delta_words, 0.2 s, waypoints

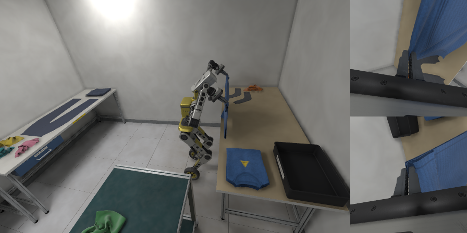R 324 656 1166, 75 63 -20, -61 78 16, 4. L 488 655 1771, 75 62 -21, -60 78 16, 4. Base. Camera 1913, -7 54 84, 99 13 0

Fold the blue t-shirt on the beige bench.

R right 20 down 20 near 10 tipaway 0 close 1 L right 20 down 20 near 10 tipaway 0 open 2 B500500500
